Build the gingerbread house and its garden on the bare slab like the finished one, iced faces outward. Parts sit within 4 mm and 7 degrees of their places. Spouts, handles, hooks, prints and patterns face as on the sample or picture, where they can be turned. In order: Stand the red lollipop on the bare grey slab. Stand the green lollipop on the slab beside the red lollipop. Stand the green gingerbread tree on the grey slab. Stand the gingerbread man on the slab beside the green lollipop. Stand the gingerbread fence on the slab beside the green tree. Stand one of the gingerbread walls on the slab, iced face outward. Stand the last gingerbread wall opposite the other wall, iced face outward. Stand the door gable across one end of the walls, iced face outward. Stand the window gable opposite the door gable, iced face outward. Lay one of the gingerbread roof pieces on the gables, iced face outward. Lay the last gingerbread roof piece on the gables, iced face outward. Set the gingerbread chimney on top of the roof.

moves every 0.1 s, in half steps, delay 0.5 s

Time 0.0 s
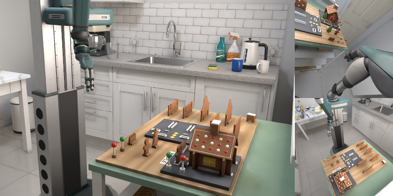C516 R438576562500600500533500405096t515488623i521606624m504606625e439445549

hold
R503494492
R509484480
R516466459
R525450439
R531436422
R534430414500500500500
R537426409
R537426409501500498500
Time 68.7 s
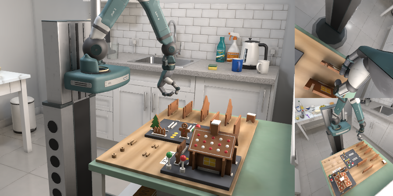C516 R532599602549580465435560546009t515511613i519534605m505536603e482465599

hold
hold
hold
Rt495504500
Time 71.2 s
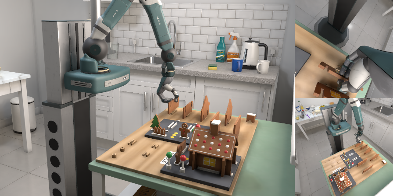C516 R531604592549580465435560546001t508519617i520535606m505537603e486467595

R490502406
R494510432
R497516459
R498514482
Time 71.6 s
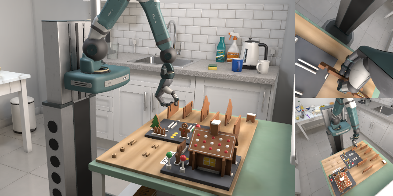C516 R529602569549580466434560546001t508519617i520535606m505537603e483465583

hold
R500500500
hold
hold
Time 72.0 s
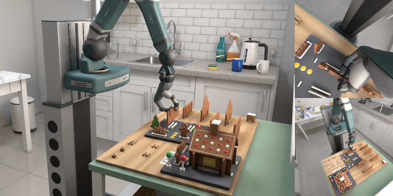C516 R527602550549580466434560546001t508519617i520535606m505537603e482466574

hold
R501506498499498497500
R499514497
R497518497499498497500
R499518497
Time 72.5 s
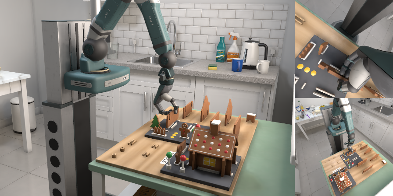C516 R526604548549580466434560546001t508519617i520535606m505537603e483467572

R500512500
hold
hold
hold
Rt500502499m500499500
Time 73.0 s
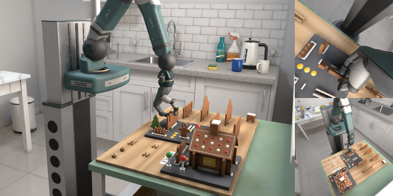C516 R526606547551579466435561545001t508519617i520535606m505537603e485468571

R500498500t501500500i500499500m500499500
Rt500499503i500502501m500500499
Rt499498504i500504502m500500499
Rt500492506i501518504m500500491
R500496500t503483506i500538506m501502482
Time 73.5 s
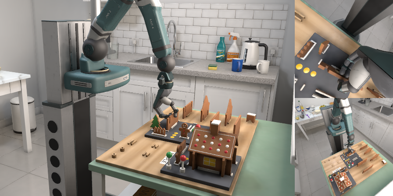C516 R527608547551579466435562544001t508519617i520535606m505536603e486469570

R500486500t505484504i497539508m501503483
R498476499t506491500i497527504m500504487
R498460499t504499499i496513501m500505491
R500450500t502503499i497505499m500503495
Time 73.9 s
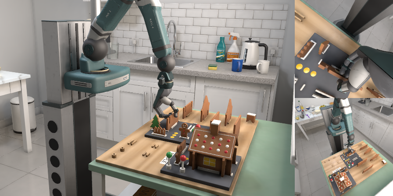C516 R526607547551579466435562544004t508518619i519537607m505536602e486469570

R500452500t502505496m500502497
R500466500t500508491m500502497
R500484500t499506491
Rt500503494
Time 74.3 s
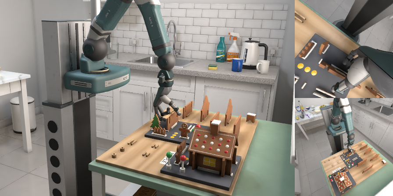C516 R526605547551579466435562544043t512501625i518578616m506539582e483467571

R500500500t501501497
Rt501501498
Ri505494504m500495501
Rm500497503
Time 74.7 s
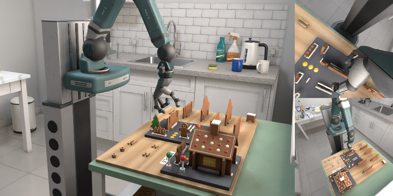C516 R526596547551579466435562544041t516507621i515582615m506543576e476463575

Ri505491502m500498504
Ri504489499m500499505
Ri502488499m500498505
Ri501489499m500498504
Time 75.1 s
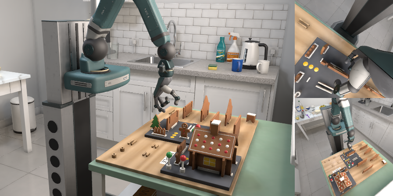C516 R526595547551579466435562544037t516511614i516582615m506544574e475462575

Ri499490498m500498504
Ri499489497m500499505
Ri499490497m500499505
Ri499490497m500499505
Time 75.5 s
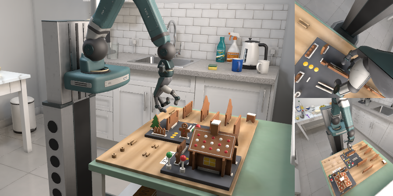C516 R526595547551579466435562544029t516511613i522570617m506540580e476462575

Ri499490496m500499505
Ri499490496m500499505
Ri499490496m500499505
R501500503i499491495m499500505
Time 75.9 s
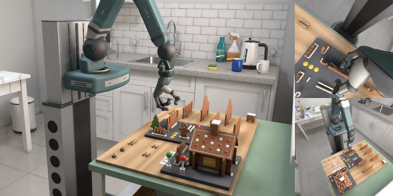C516 R526595547551579466435562544021t516511613i522556615m506537586e476462575

R506500513i499492495m499500505
R515502530m500500505
R528504554m500500505
R537506576501500503500m500501504
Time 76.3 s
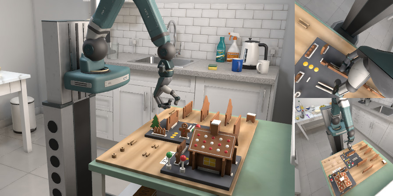C516 R526595547551579466435562544014t516511613i521544610m506536593e476462575

R545506591501502503500
R550506602
R551506604m500500501
R551506604500500500500
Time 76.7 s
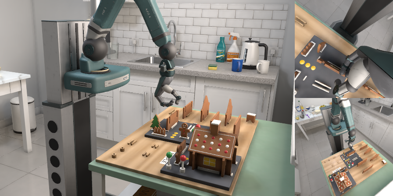C516 R528595551551579466435561544009t516511613i520535605m505536599e476463576

R549506597500502500500
R544506587
R532504566
R520504545
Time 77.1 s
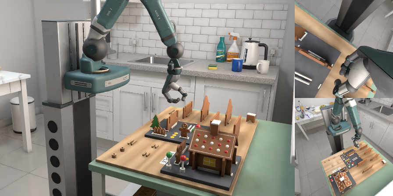C516 R538597571550580466435560546009t516511613i519534605m505537602e482464583

R511502523
hold
hold
R501498498
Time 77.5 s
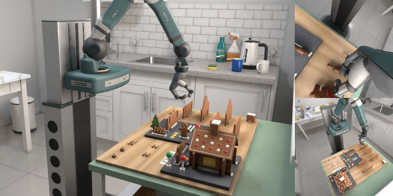C516 R547598590549580465435560546009t516511613i519534605m505537603e488468592

R501502498
R500514500
R500530500
R500544500
R501552498
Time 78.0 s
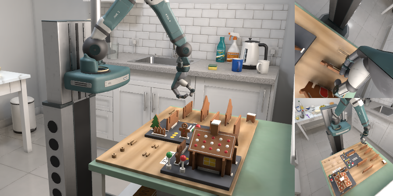C516 R549598594549580465435560546009t516511613i519534605m505537603e490469595

R500544500
R498532499
R498516499
hold
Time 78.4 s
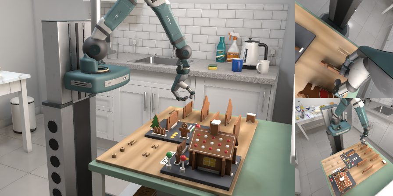C516 R549602594549580465435560546009t516511613i519534605m505537603e492471596

hold
Rt495504500
Rt493507500
Rt494507500
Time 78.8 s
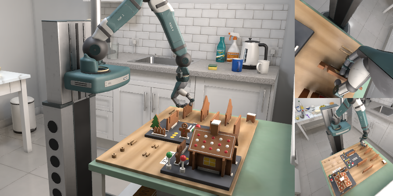C516 R549611594549580465435560546009t516511613i519534605m505537603e498476596

Rt496506500
Rt498506500i500499500
Rt498506500m500499499
Rt498506500i500498499
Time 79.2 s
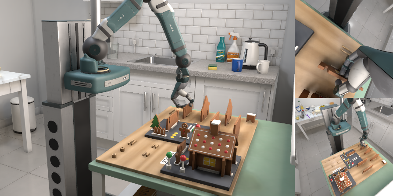C516 R549611594549580465435560546007t513513613i519534605m505537603e499476596

R500502500t499504499i500499499m501498498
hold
hold
R500490500
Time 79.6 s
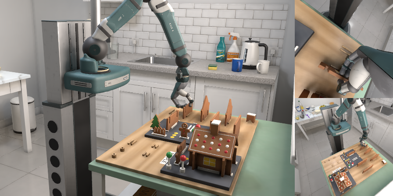C516 R549611594549580465435560546003t509518615i520535606m505537603e498476596

R500474500
R500450500500502500500
R501430498500506500500m500501502
R500408494500514500500
R502396488500526500500
R503404478500550500500
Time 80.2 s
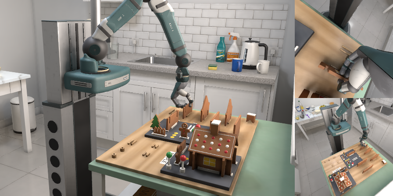C516 R549610594549580465435560546002t509519616i520535606m506536602e498476596

R505428466500572500500
R508468458501586498500
R512502453501590498500
R511522451501592498500
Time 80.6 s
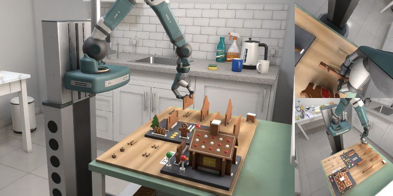C516 R549597594548580463437560549002t508519616i520535606m506537603e489469595

R511526449501592498500
R512528447501592498500
R511528443501592498500
R512528441501592496500
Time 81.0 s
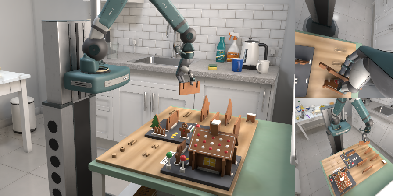C516 R549581587527580446466561572002t508519616i520535606m506537603e481464592

R511528438501592496500
R509528436501592496500
R506526432503592497500
R505526430503592497500
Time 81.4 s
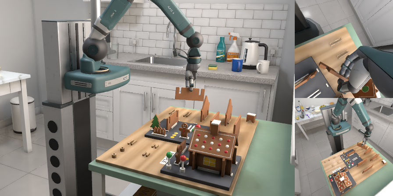C516 R550586576489580441518560578002t508519616i520535606m506537603e488468587

R503526429503590497500
R501526429501590496500
R497528427501590496500
R494526432503586497500
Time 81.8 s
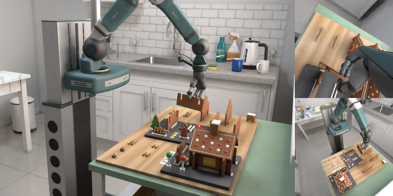C516 R551592564456581461564558551002t508519616i520535606m506537603e494473579

R494522439501576496500
R495516454501558496500
R496510469501538498500
R496506486501520498500
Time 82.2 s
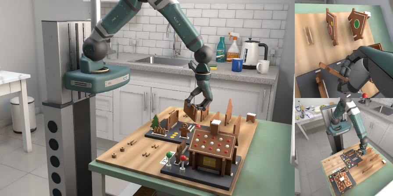C516 R551598551443582497582557501002t508519616i520535606m506537603e497477570

hold
R500500500500500500500
hold
hold
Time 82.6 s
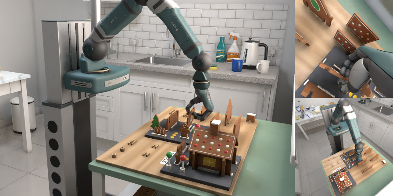C516 R551603539452583528572555459002t508519616i520535606m506537603e497481562

R497504497494496492500
R496508494491492484500
R496512494
R499514497498498495500
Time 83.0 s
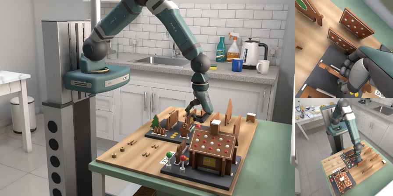C516 R551604538455583532569555453002t508519616i520535606m506537603e497481560

R500512500
hold
hold
hold
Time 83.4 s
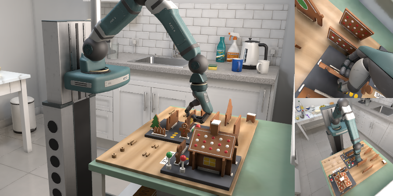C516 R550605537459587528573550453002t508519616i520535606m506537603e496480561

R501502498501500503500
R503502497502500505500
R503502497504500508500
R503504499504500508500
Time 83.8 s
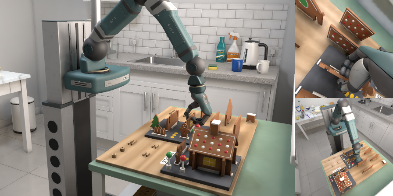C516 R550607537460588527574548453002t509519616i520535606m506537603e496480560

hold
hold
R499500497
hold
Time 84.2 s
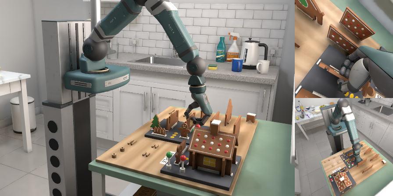C516 R550607537459587527574549454002t509519616i520535606m506537603e497481560

Rt500498501m500498497
Rt497497501
Rt498501502
Rt498502501
Rt498500501
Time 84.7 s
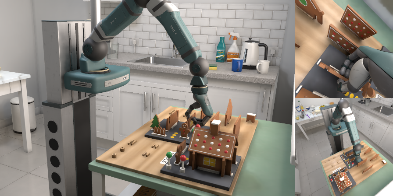C516 R551607537456585529572553454002t509519616i520535605m506537603e498482560

Rt498498501
hold
Rt498498501
hold
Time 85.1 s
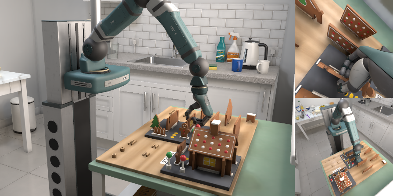C516 R551607536456585529572553454002t507518618i520534605m506535600e498482559

Rt499499501
Rt499499501
Rt499499501
Rt499498501
R500498500t494491501
R502492501t495491501
R503482499t496492501
R503466499t498494501
R500452500
R498448499t499496500
R500456500t499497500
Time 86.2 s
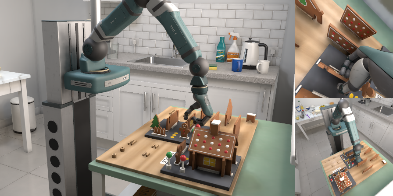C516 R551607536456585529572553454011t500509621i520534605m506535600e498482559

R500474500
hold
hold
hold
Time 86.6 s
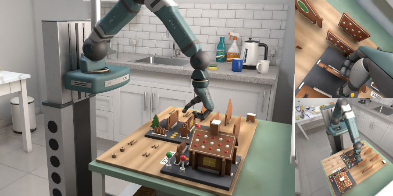C516 R551599536456585529572552454018t497501622i520534605m506535600e495479561

R508496513t510507499i500526508m500506477
R517492531502500501500t518512492i496548510m500508474
R529488557503502503500i496542507
R539484577503502503500t508504494i496525501
R547480592503502503500t501501497i498508499
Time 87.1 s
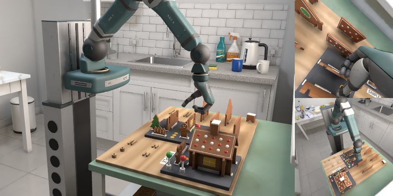C516 R551595536456585529572552454021t496499622i520534605m506535600e492476562

R550478600502504505500
R553478603504504506500
R552480602502504505500
R549480597502504505500t502500499
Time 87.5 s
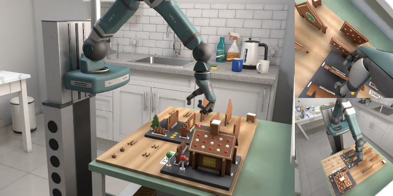C516 R554593542456584530571554455034t512510617i517575615m506542575e494476565

R544480587502504505500
R533486564501502504500
R521490543
R510496520
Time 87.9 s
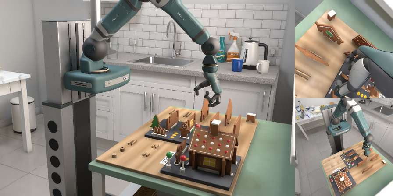C516 R564589563454582533568557454037t513511614i515583614m506543574e498477574

hold
hold
hold
R500498500i505494504m500495501
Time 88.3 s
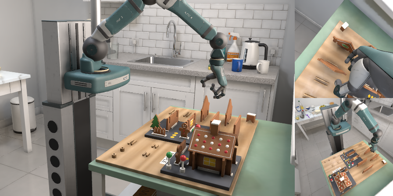C516 R573585581451580535565560454037t515511613i515583614m506543574e502479582

Rm500497503
Ri505492503m500498504
Ri504489500m500499505
Ri503489499m500499505
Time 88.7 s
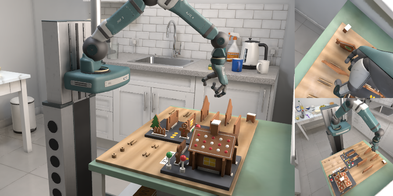C516 R574584583451580535565560454037t515511613i515583614m506543574e503480583

Ri501489498m500498505
Ri499489498m499498505
Ri499490498m499499505
Ri499490498m500499505
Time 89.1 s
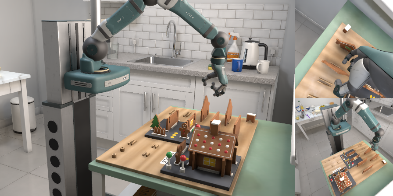C516 R574584583451580535565560454031t515511613i521575618m506540578e503480583

Ri499490497m500499505
Ri499490496m500499505
Ri499490496m500499505
Ri499490496m500500505
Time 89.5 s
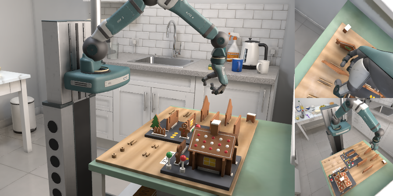C516 R574584583451580535565560454023t515511613i522560616m506537585e503480583

Ri499491495m500500505
Ri499491495m500500505
Rm500500505
Rm500500505
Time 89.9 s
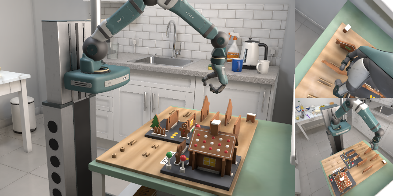C516 R574584583451580535565560454016t515511613i521548612m505536592e503480583

Ri500499499
hold
R500504500
R500518500
